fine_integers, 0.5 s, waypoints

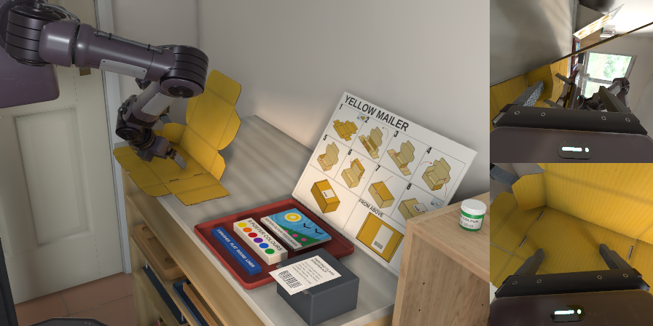R 423 29 18, 58 32 -75, 48 -87 0, 110. L 500 158 111, -1 -98 -22, -1 -22 98, 110. Base. Camera -124 -1415 748, 44 79 -44, 87 -49 0
42267,2869,1816,-26977,-6979,-10141,10976,49979,15777,11120,17923,-145,1,10999,0,0,0

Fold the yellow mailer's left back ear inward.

42162,2778,674,-27104,-7059,-9899,11000,51109,9128,10107,18841,-104,-14,11000,3,4,0
